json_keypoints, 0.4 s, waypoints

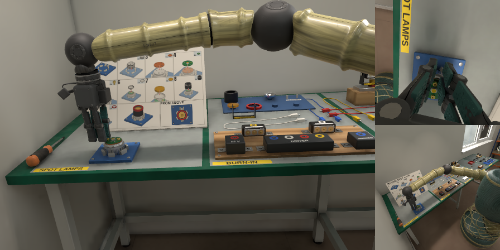R 853 269 66, -1 0 -100, 71 -70 0, 14. Base. Camera 62 479 367, 79 -51 -35, -56 -82 -7
{"arm": {"points": [853.3, 268.9, 186.3, 840.6, 280.8, 66.4, 864.5, 257.1, 66.2]}, "base": [0.0, 0.0, 0.000]}

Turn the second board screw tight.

{"arm": {"points": [836.6, 273.9, 185.5, 822.1, 272.7, 65.6, 849.6, 275.6, 65.4]}, "base": [0.1, 0.0, 0.000]}
